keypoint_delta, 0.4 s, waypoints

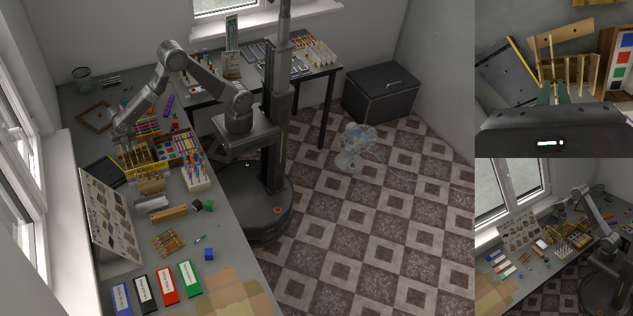R -543 1411 1408, 0 100 0, 93 -1 37, 14. Base. Camera 1514, -1 72 69, 100 2 0

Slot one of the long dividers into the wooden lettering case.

R502523501504500500495500497 B500499500
